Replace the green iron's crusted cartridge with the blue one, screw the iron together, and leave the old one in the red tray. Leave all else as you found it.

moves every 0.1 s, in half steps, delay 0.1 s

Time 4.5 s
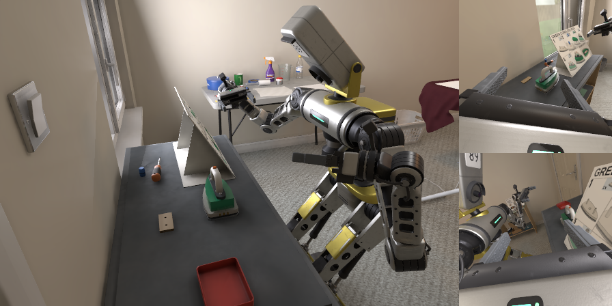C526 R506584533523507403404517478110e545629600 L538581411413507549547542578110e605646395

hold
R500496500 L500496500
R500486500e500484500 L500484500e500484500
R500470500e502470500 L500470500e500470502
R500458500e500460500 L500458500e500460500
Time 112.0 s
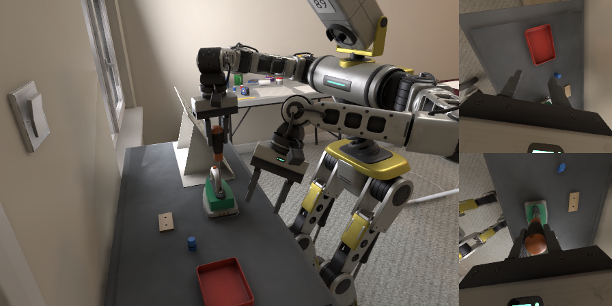C526 R487583438500600500401500487033e505538507 L512598386463591482409468525054e597552364

R497500501502608501500
R497500501500600500500
R499500502500564500500
R499498502
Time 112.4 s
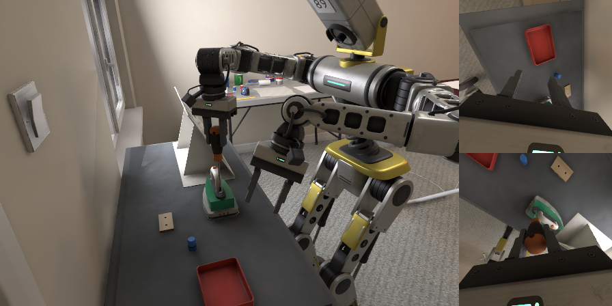C526 R486583438500600500419500559033e505537508 L512598386463591482409468525054e597552364

hold
R500500500500500500500
hold
hold
R500506500
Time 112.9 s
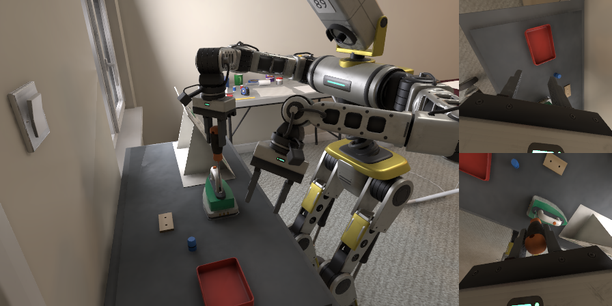C526 R486583439500600500422500563033e505537508 L512598386463591482409468525054e597552364

R500512500500494500500
R500510500500464500500
R501504498499430502500
R502502496499412502500
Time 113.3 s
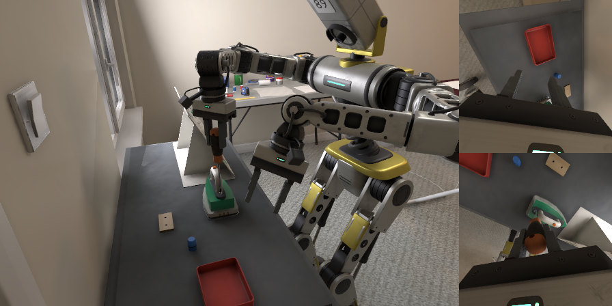C526 R486584439500600500412500547033e505538508 L512598386463591482409468525054e597552364

R502502496497406501500
R501500498497404501500
R501500498497404501500
R501500498498404499500
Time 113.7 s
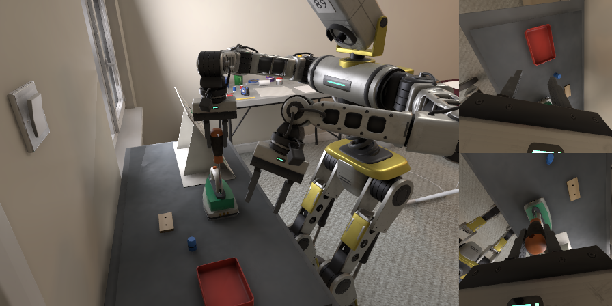C526 R487584439500600501403500477033e505540507 L512598386463591482409468525054e597552364

R503500499498404499500
R503500499497404501500
R502500501497404501500
R502500501498404499500
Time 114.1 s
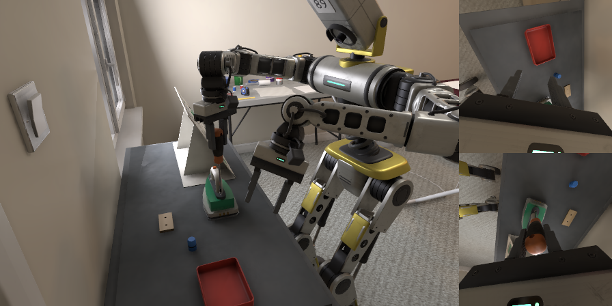C526 R487584439500600501443500418033e504540508 L512598386463591482409468525054e597552364

R502500501498404499500
R502500501498404499500
R501500503498404499500
R501500503498404499500
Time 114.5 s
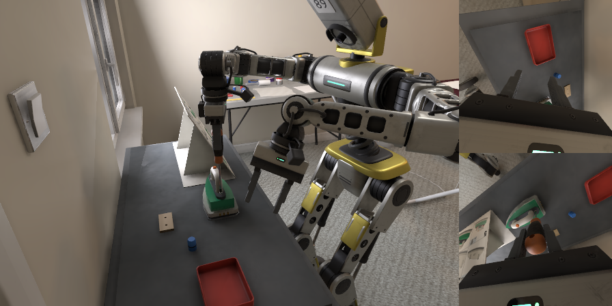C526 R488584439499600500512500401033e504541509 L512598386463591482409468525054e597552364

R499500502499404497500
R499500502501404498500
R500500500500410500500
R500500500500444500500
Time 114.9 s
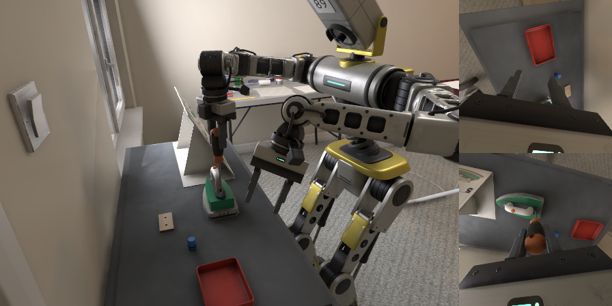C526 R487584440499600500575500434033e503542509 L512598386463591482409468525054e597552364

hold
hold
hold
R502486501
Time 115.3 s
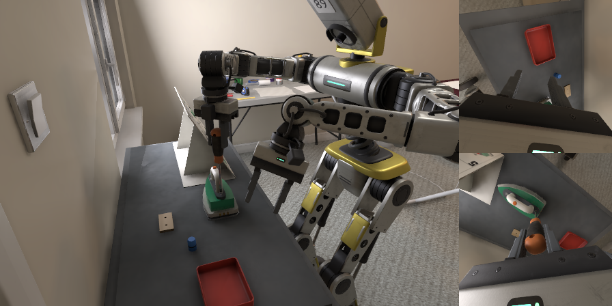C526 R487584440499600500585500447033e504542509 L512598386463591482409468525054e597552364

R502470501
R499450502
R495436506
R475438531500506511500
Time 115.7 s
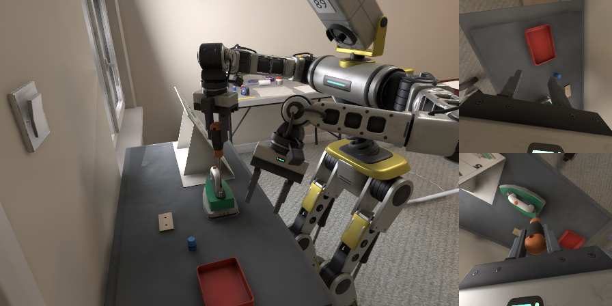C526 R487576440500600500584500446033e505537508 L512598386463591482409468525054e597552364

R453448556498514519500
R440464576499520522500
R442482586500522520500
R460502589500522511500e483496587
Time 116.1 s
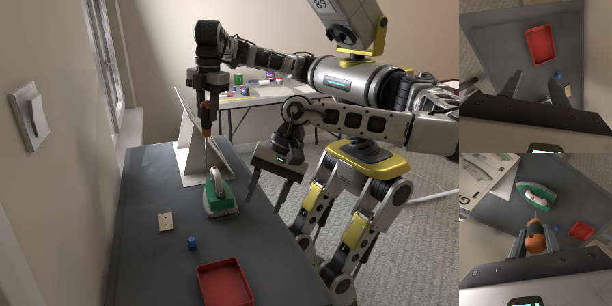C526 R477567453486599500577511437033e502533522 L512598386463591482409468525054e597552364

R486516586501522498500
R519534557499514482500
R542550523497506472500
R538554504499502478500
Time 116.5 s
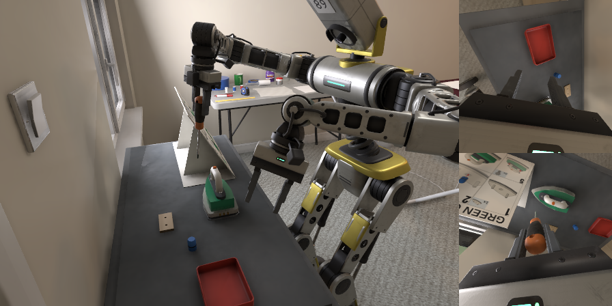C526 R477572468492600500569506428033e499537536 L512598386463591482409468525054e597552364

R521546498499508488500
R510528498500546496500
R503510497501586498500
R500502496500604500500
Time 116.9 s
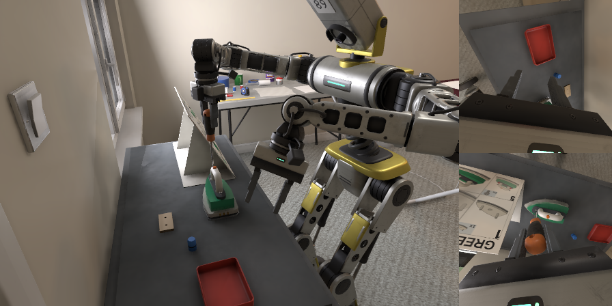C526 R481580468500600500549500413033e498540536 L512598386463591482409468525054e597552364

R500500496499608502500
R499502497500608500500
R499502497500608500500e503488499
R497502497500608500500
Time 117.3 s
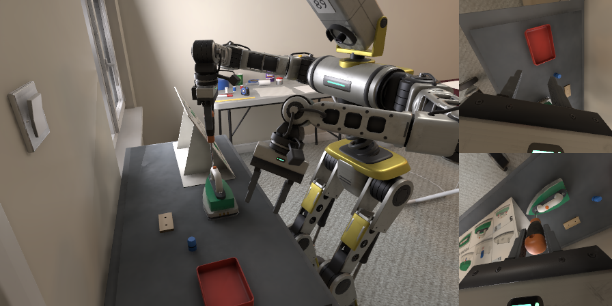C526 R481581467500600500471500404033e498539536 L512598386463591482409468525054e597552364

R499500497500608500500
R498502499500610500500
R496502498500610500500
R496502498500608500500
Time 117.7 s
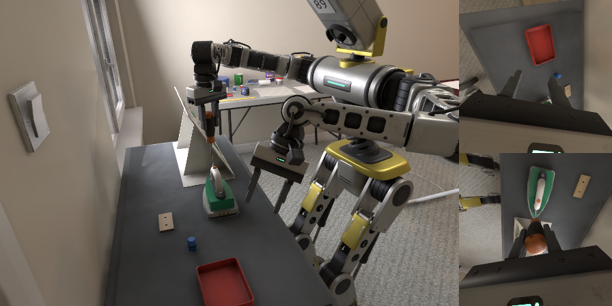C526 R480581467500600500410500457033e499537536 L512598386463591482409468525054e597552364

R498502499502608501500
R497502501502608501500
R497502503500608500500e503486503
R497502503500610500500
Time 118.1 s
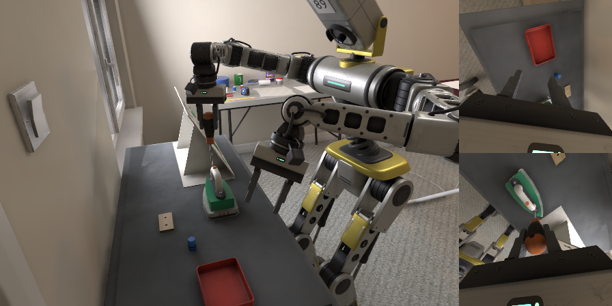C526 R480582467500600500407500537033e499535536 L512598386463591482409468525054e597552364

R499500502500610500500
R499502502500608500500
R498502504502608501500
R501502503502608501500
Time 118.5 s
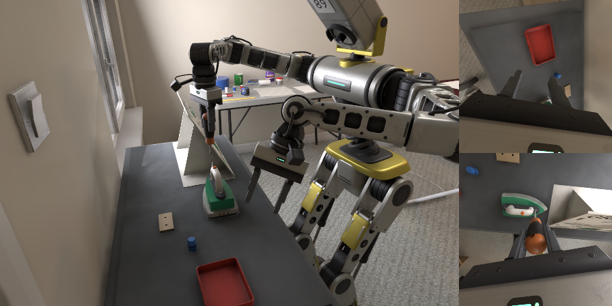C526 R479582467500600500465500593033e500534536 L512598386463591482409468525054e597552364

R501502503500608500500
R503502503500610500500
R501500503500610500500e505482502
R502502501500608500500
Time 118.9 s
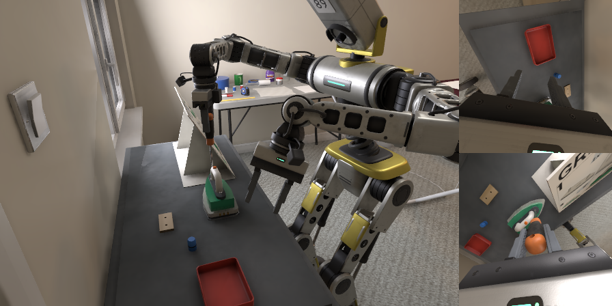C526 R480583468500600500545500589033e500531537 L512598386463591482409468525054e597552364

R504502502500608500500
R504502502500610500500
R504502502501602498500
R503500499500562500500
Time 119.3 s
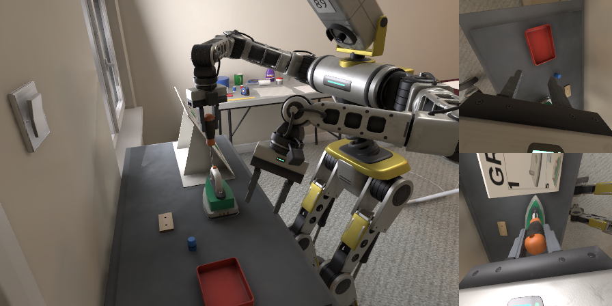C526 R480584468500600500596500528033e501528537 L512598386463591482409468525054e597552364

R500498500500522500500
hold
R500500500
hold
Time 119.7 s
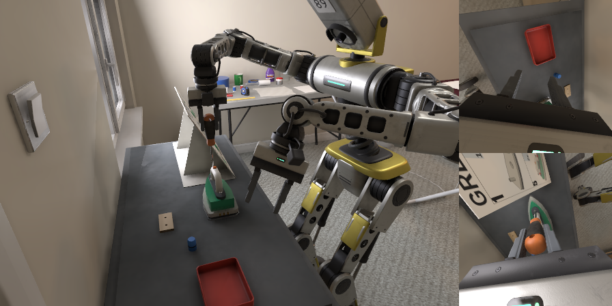C526 R480584468500600500600500510033e501528537 L512598386463591482409468525054e597552364

R498502499
R498504499
R498508499
R498510499500494500500
R500508500500464500500
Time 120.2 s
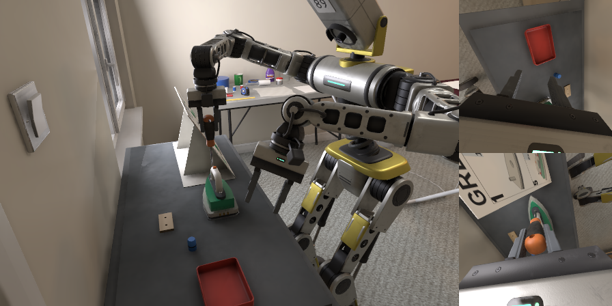C526 R480585468500600500599500510033e501529537 L512598386463591482409468525054e597552364

R500502500500430500500
R498500499500406500500
R496500498500396500500
R496500498500392500500
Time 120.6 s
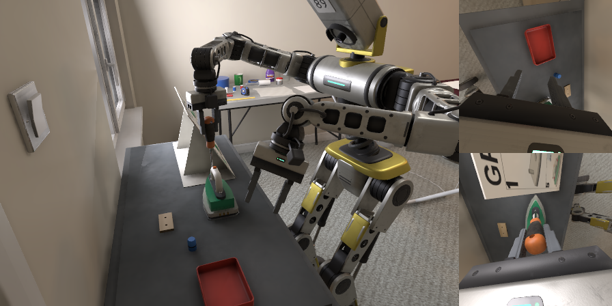C526 R480585468500600500579500562033e500532537 L512598386463591482409468525054e597552364

R498500499500392500500
R499500497500392500500e499506497
R499500497500392500500
R499500497499392502500
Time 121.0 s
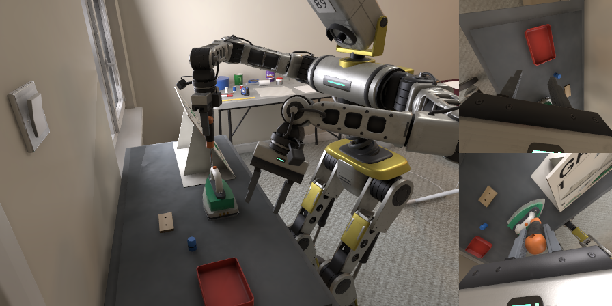C526 R479585467501600500508500600033e499534536 L512598386463591482409468525054e597552364

R499500497499392502500
R499500497497392501500
R500500496497392501500
R502500496499392502500
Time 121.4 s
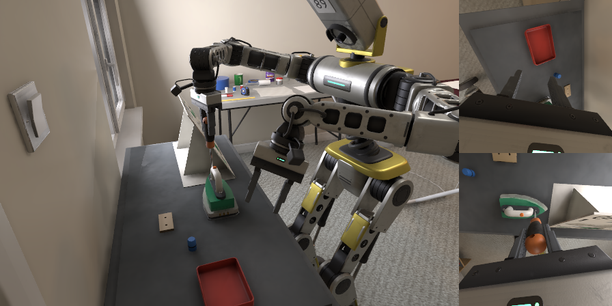C526 R479585467501600500433500574033e499537536 L512598386463591482409468525054e597552364

R502500496499392502500
R501500498497392501500e498506504
R503500499498392499500
R503500499498390499500
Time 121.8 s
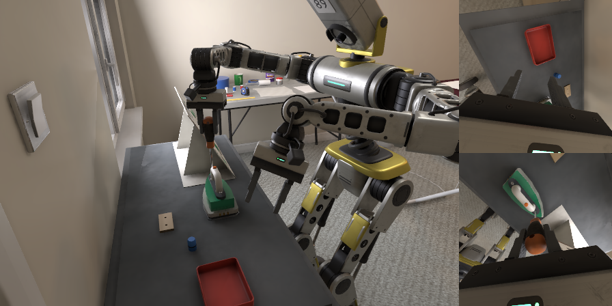C526 R480585467500600501400500501033e498538535 L512598386463591482409468525054e597552364

R503500499498390499500
R503500499498392499500
R504500502498392499500
R504500502496392498500e498502504
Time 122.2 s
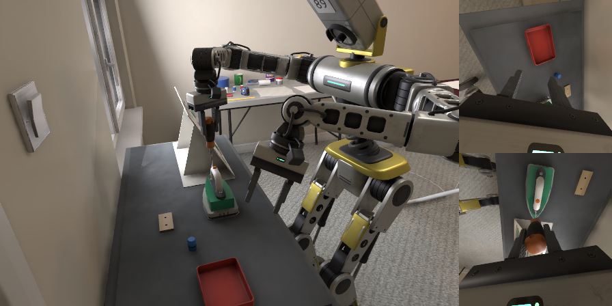C526 R480585467499600501431500427033e498540536 L512598386463591482409468525054e597552364

R502500501498392499500
R502500501499392497500
R501500503499392497500
R501500503499392497500
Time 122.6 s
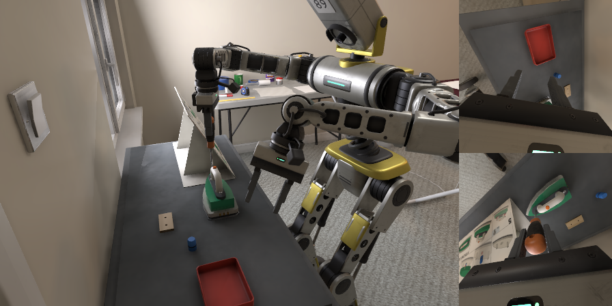C526 R481585467499600501506501400033e498541536 L512598386463591482409468525054e597552364

R501500503499392497500
R499500502499392497500
R499500502499398497500
R499500502501436498500
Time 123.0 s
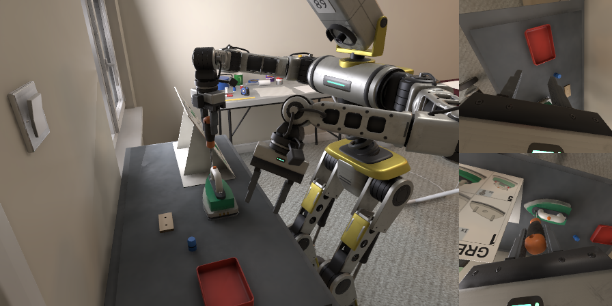C526 R480585468499600500577501436033e497543537 L512598386463591482409468525054e597552364

hold
hold
R502500501
hold
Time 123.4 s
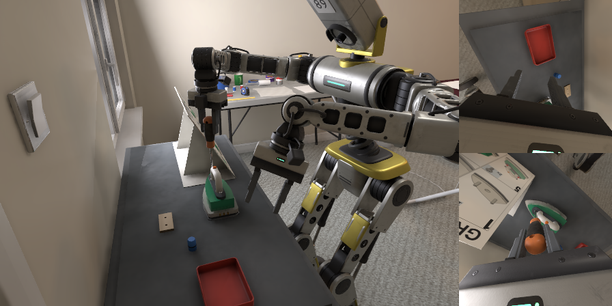C526 R480585468499600500588500452033e497543537 L512598386463591482409468525054e597552364

hold
R500494500
R502488501501506498500
R503488499501544498500e503486499
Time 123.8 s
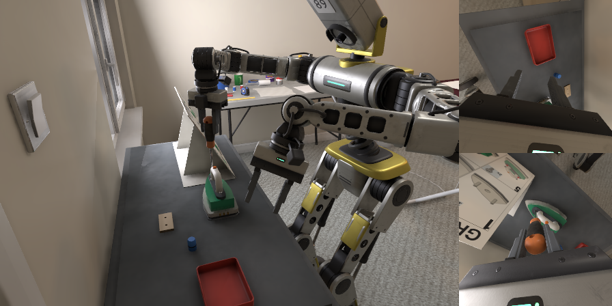C526 R480585468500600500587500451033e497543536 L512598386463591482409468525054e597552364

R501496498500586500500
R501498498499604502500
R501500498500606500500
R501500498500606500500
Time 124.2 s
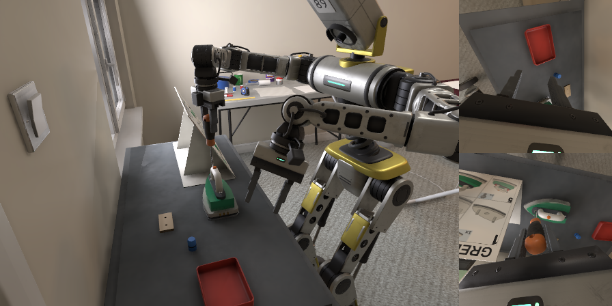C526 R481584468500600500542500409033e498541536 L512598386463591482409468525054e597552364

R500500496500606500500
R500498496500606500500
R499498497500608500500e503486499
R499500497500608500500
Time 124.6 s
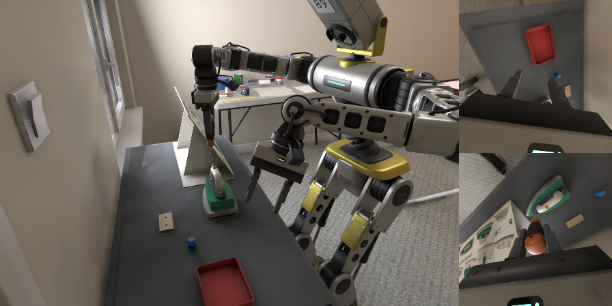C526 R481584467500600500463500407033e498539536 L512598386463591482409468525054e597552364

R499500497500606500500
R496500498500606500500
R496498498500608500500
R498498499502608501500
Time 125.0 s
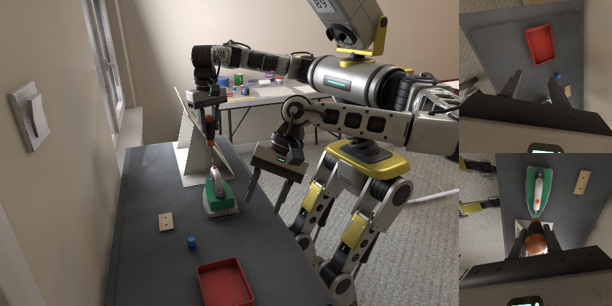C526 R480584466500600500407500463033e498538536 L512598386463591482409468525054e597552364

R497500501502606501500
R497500501500606500500
R497500501500608500500e504486502
R497498503500608500500
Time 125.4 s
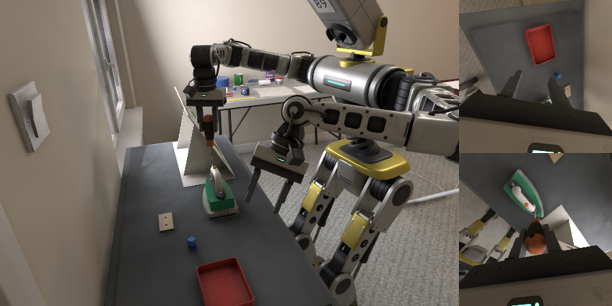C526 R480584466500600500409500543033e499536536 L512598386463591482409468525054e597552364

R499498502500606500500
R499500502500606500500
R498500504502608501500
R500500504502608501500
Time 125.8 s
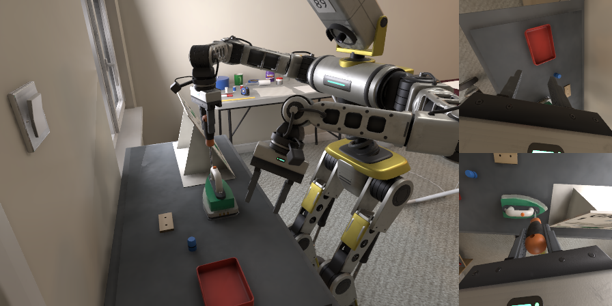C526 R479584467500600500469500595033e499534536 L512598386463591482409468525054e597552364

R501500503500606500500
R501498503500606500500e505484502
R501498503500600500500
R502498501500562500500
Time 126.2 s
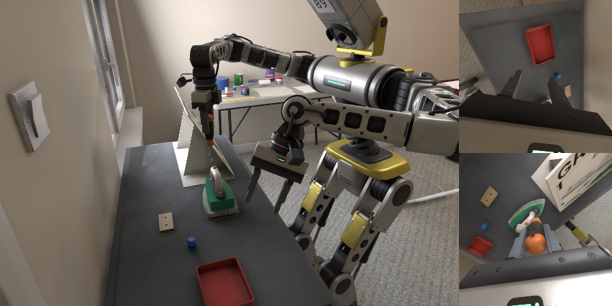C526 R479584468500600500547500588033e500531537 L512598386463591482409468525054e597552364

R500500500500522500500
hold
R500500500
R500500500
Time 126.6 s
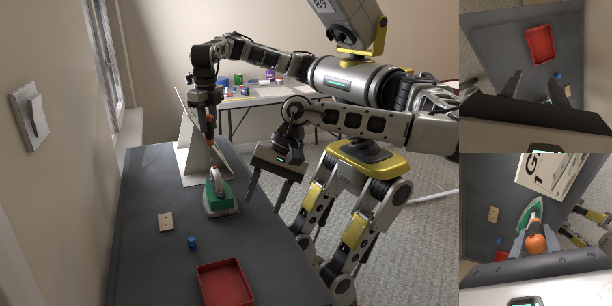C526 R479584468500600500562500578033e500531537 L512598386463591482409468525054e597552364

R500506500
R500512500500494500500
R500510500500464500500
R500504500500430500500
